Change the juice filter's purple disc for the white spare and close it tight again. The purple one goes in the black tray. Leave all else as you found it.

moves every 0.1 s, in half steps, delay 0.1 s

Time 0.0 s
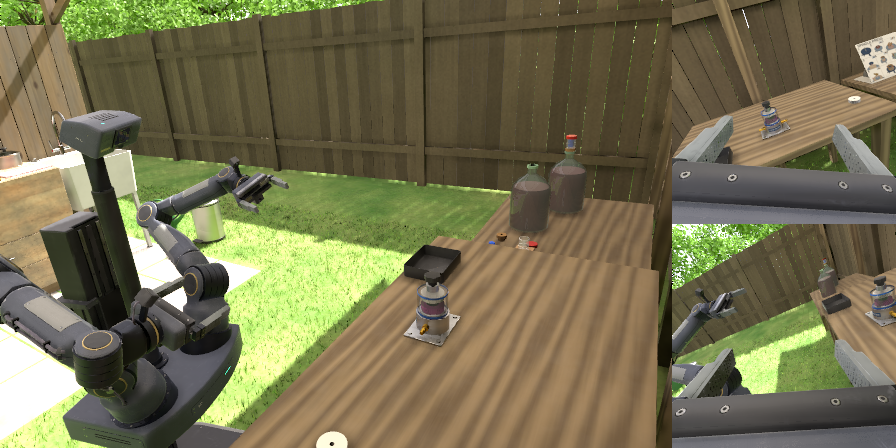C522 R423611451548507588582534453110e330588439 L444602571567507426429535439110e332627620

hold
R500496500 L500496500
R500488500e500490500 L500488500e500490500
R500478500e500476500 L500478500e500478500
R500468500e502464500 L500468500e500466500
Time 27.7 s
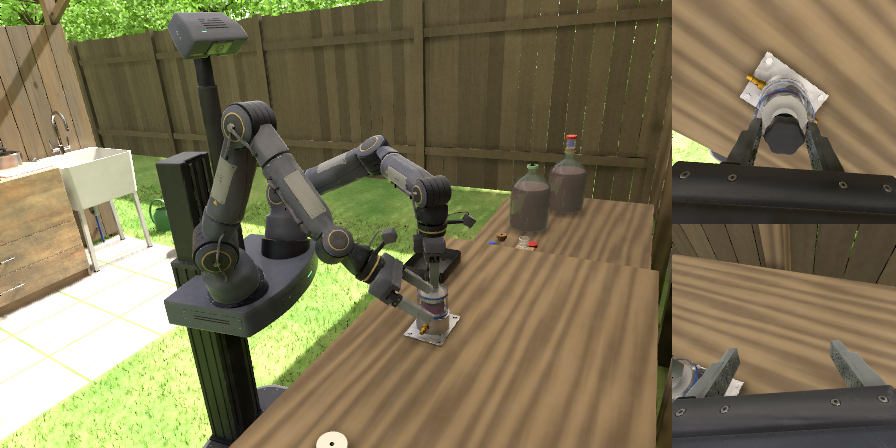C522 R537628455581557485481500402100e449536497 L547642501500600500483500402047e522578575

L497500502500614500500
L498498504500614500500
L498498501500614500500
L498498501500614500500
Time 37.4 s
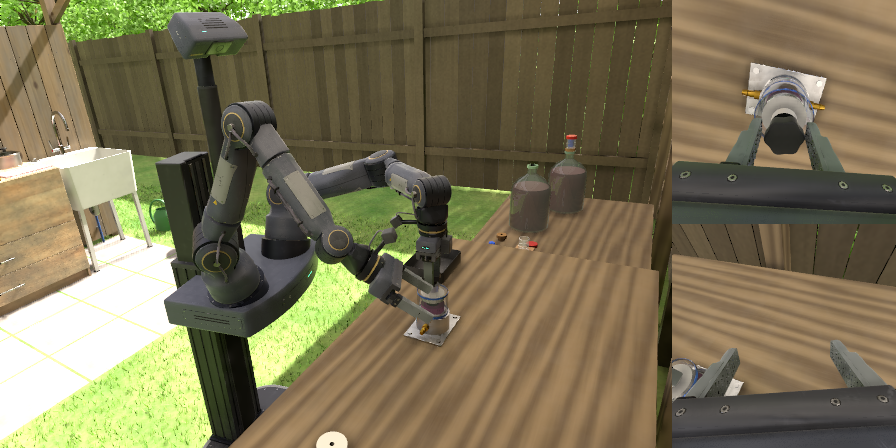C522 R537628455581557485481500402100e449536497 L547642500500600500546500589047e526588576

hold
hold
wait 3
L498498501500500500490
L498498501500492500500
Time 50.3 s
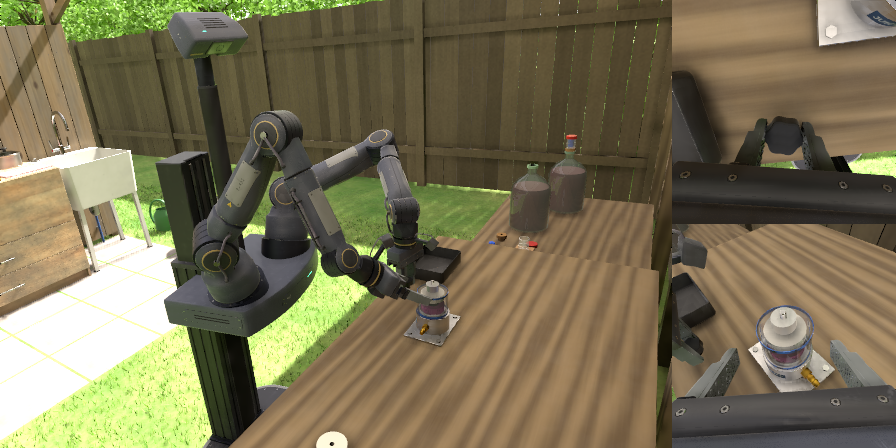C522 R537645497577557529535500406100e462542501 L536668542500600500428500431036e530582615

R497498499
L498498501
R500500500 L498500501
R516512506 L498516501
R532524512 L498530501
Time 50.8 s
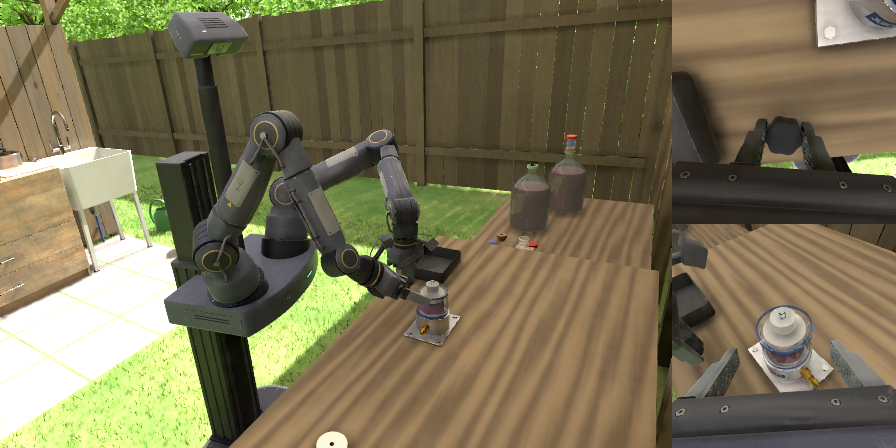C522 R537646497577557529535500406100e462543501 L536669542500600500428500431036e530582615

R543532514 L500530500
R544532516 L500520500500500500520
R536526514 L497508499
R527520511
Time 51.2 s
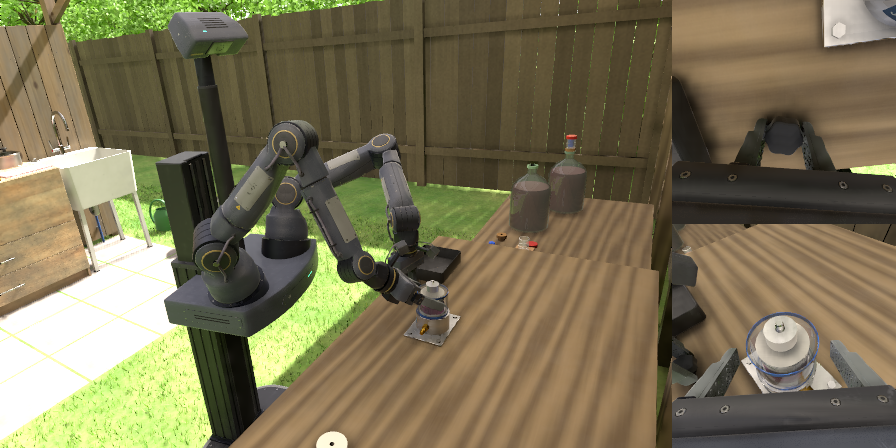C522 R546652500577557529535501406100e470549503 L537674542500600500428500430036e531585614

R522516507
R520514508
R511508505
R501502502
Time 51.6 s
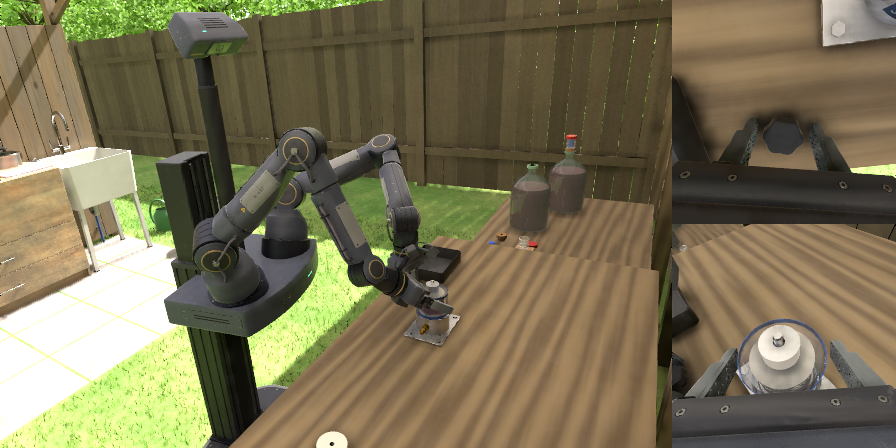C522 R552656502577557529535501406100e475553505 L536674542500600500428500430056e531585614

hold
R497498499500500500471
hold
hold
hold
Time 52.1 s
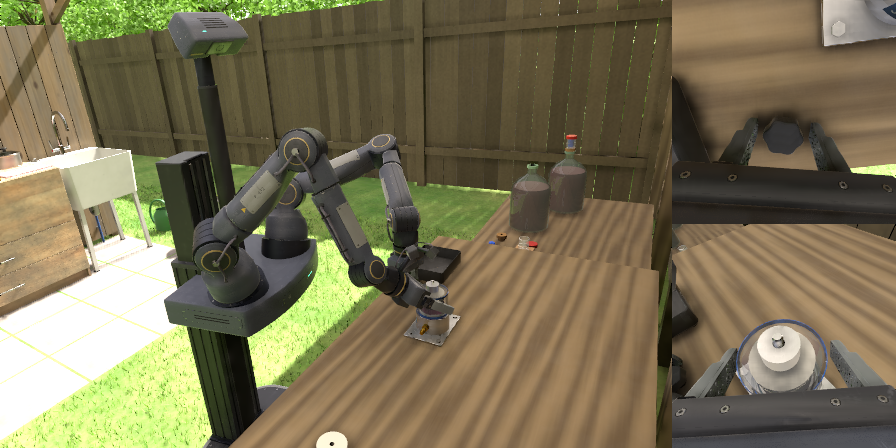C522 R552656502577557529535501406096e475554505 L536674542500600500428500430056e531585614

hold
hold
hold
R498498501499500498495
hold
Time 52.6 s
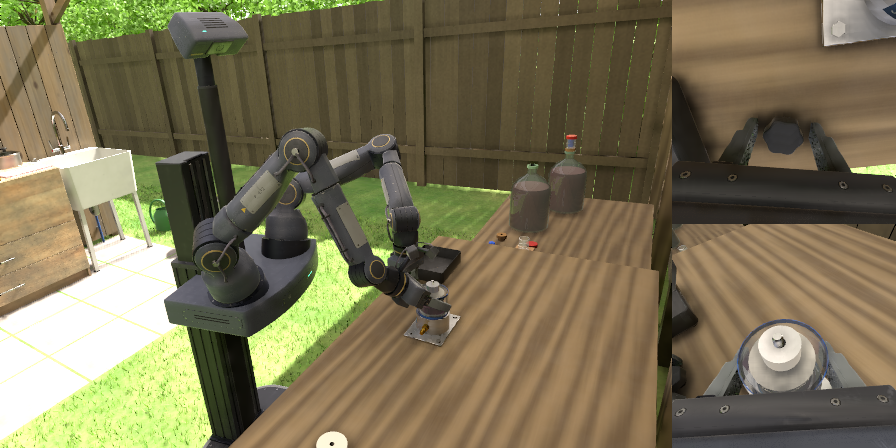C522 R552656502577557529535501406075e475554505 L536674542500600500428500430056e531585614

R498498501500500500500
hold
hold
R497476499 L498474501
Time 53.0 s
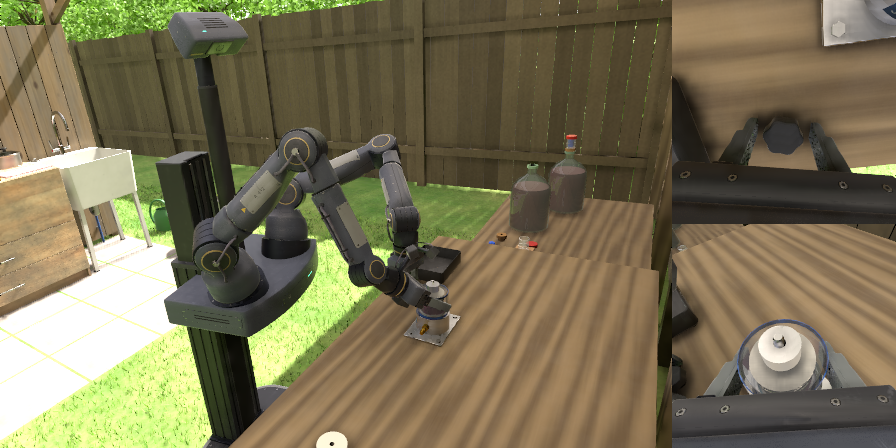C522 R552656502577557529535500406075e475554505 L536674542500600500428500430056e531585614

R497450499 L499448498499500498522
R497432499e456460503 L497430485492500491500
R498426501 L498426472482500483500
R498424501 L501438461476500478500
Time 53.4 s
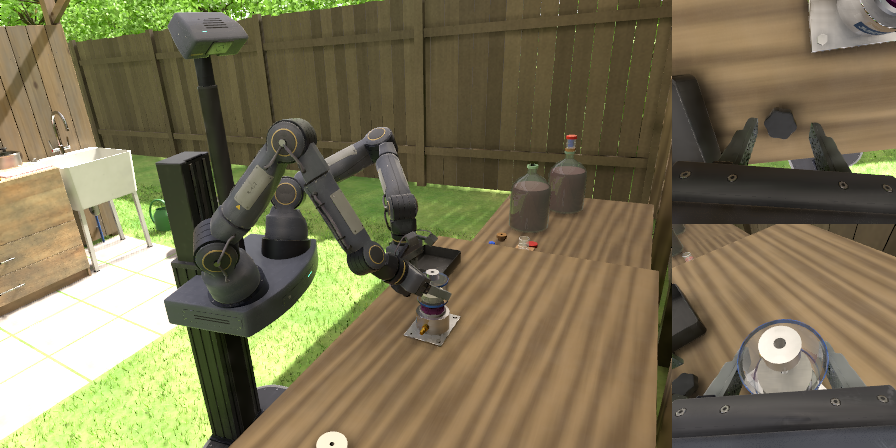C522 R551646502577557529535500406075e469548505 L536663540504600496428500430056e529579615

R497424499 L503458457473500475500e488476511
R496426493500502500500 L502466453472500473500e490480507
R488434482500506500500 L501466454471500471500e489480505
R467466455500514500500 L501464454471500471500
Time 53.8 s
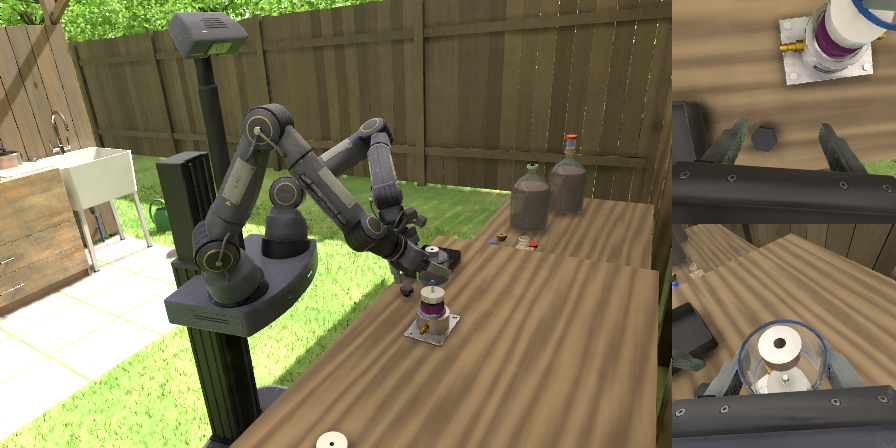C522 R551630501577557528534500406075e458539504 L537654531523594476428500430078e525573618

R449500428499520498500 L502466456472500473500
R439518409499526498500 L502466456472500473500
R437526405500528500500e491498482 L500464457472500473500
R437538410500528500500e508504490 L500464457472500473500
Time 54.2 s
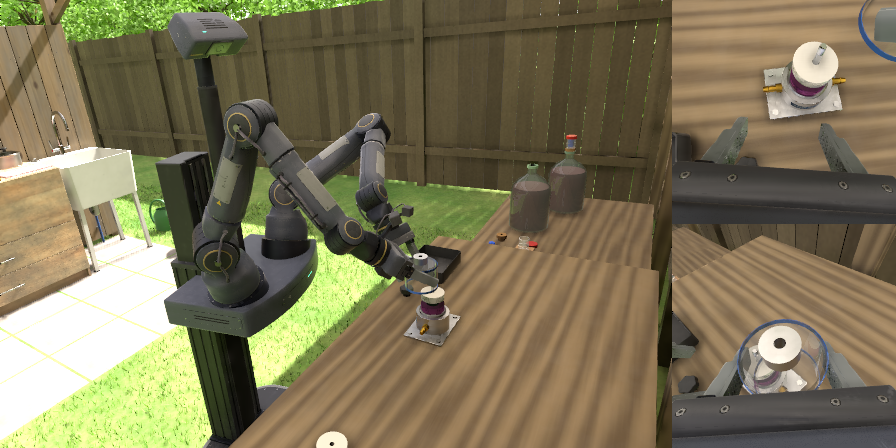C522 R540630485581557515518500402075e450536499 L538647521541581458428500430078e523568617

R443550418500528500500e527514494 L502466456472502473500
R447568425498530501500 L505472453472502473500
R456580438498528501500 L509482456474500476500
R466592453500524500500 L510504464483500485500
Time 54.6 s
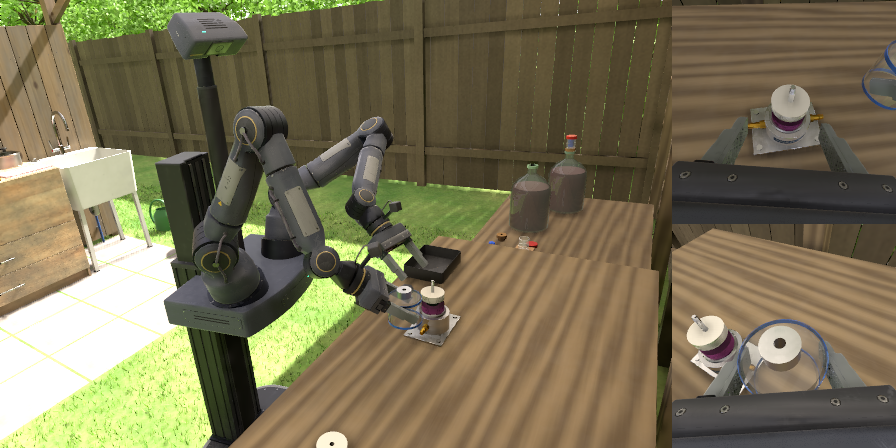C522 R529643468582557498497500400075e455539497 L539641511554562443428500431078e525571614

R476592468500518500500 L512522475493500493500
R487574484 L509518489498500497500
R495550496
R497526502
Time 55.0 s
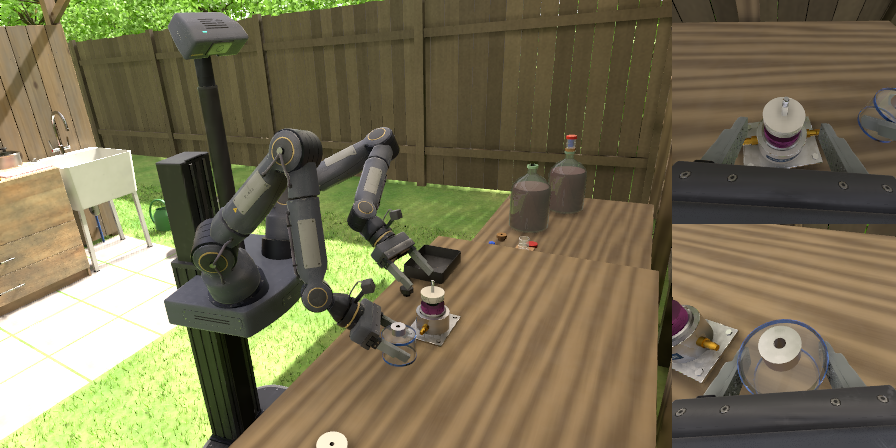C522 R525660462581557489487500401075e472552495 L541644507557556440428500431078e529579610

hold
hold
hold
hold
R498514501 L513512487
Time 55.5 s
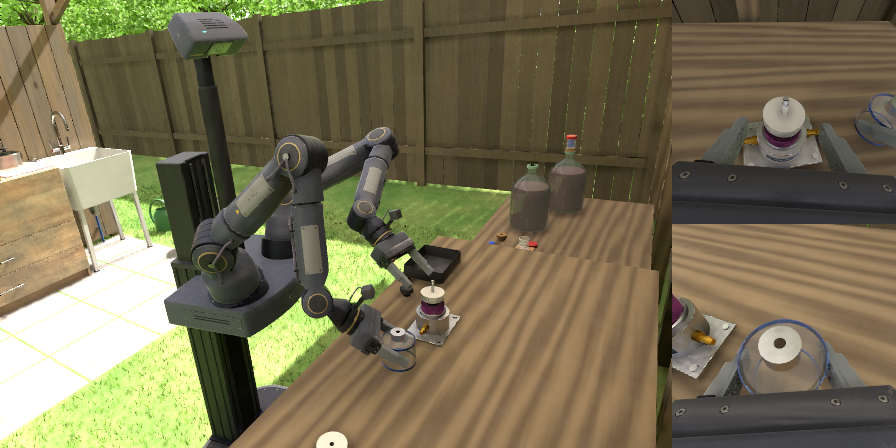C522 R525663462581557489487500401075e475555495 L541643507557556440428500431078e529579610

R498530501 L524524474
R500532500 L527526472
R498520501500500500525e521524503 L522518478
R497508502e513514506 L517516482
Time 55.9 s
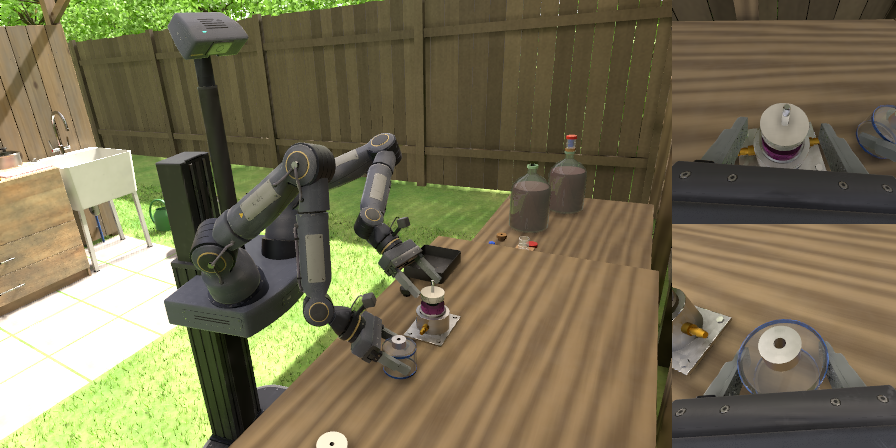C522 R525668462581557489487500401075e478560494 L546648502557556440428500431078e530583607

Re504506502 L513514484
L508508490
hold
hold
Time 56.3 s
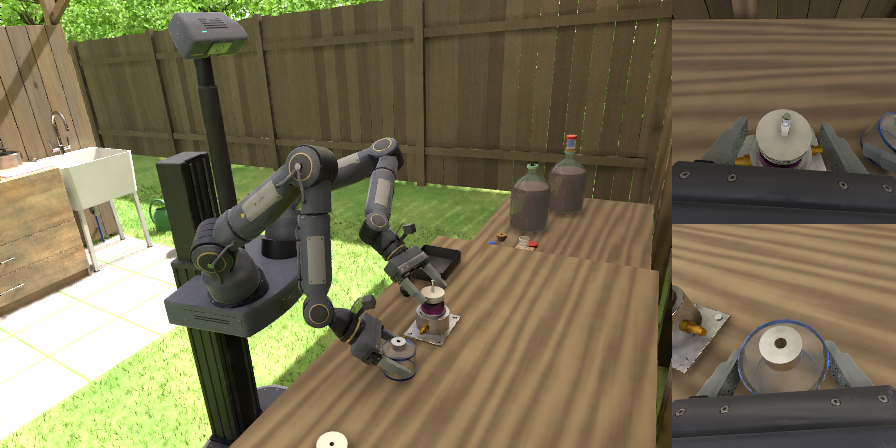C522 R525669462581557489487500401091e480561494 L549651499557556440428500431078e531586604

L498498501500500500476
hold
hold
hold
hold
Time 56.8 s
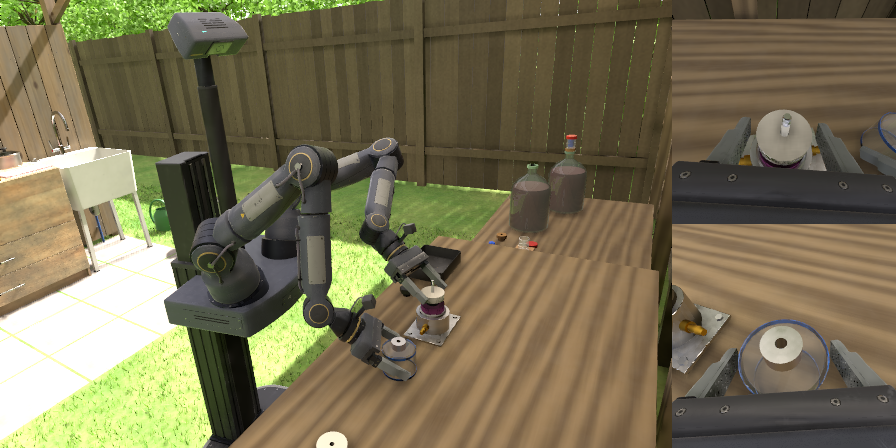C522 R525669462581557489487500401100e480561494 L549651499557556440428500431064e531586604

hold
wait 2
R478484503 L498476501
R454468507 L498452501
R432450510 L497434502e484458513
